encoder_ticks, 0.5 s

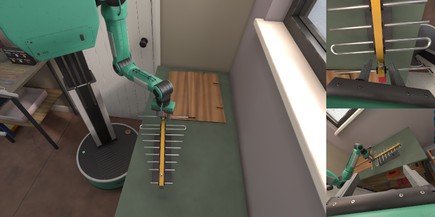R joints -16 37 23 142 -86 78 -10, 363 -236 471, 33 82 -47, 74 -53 -41, 110. L joints -8 -1 9 113 0 -104 125, 398 304 137, 1 1 -100, -73 -69 -1, 41. Torso joints 929. Base. Camera 911 -9 908, -56 34 -76, 51 86 1
1865,2467,2312,3666,1071,2939,1931,110,1961,2040,2148,3329,2050,860,3466,41,929,0,0,2048

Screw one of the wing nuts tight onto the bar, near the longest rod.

1865,2467,2312,3666,1071,2939,1931,110,1961,2047,2142,3328,2055,859,3451,1,929,0,0,2048
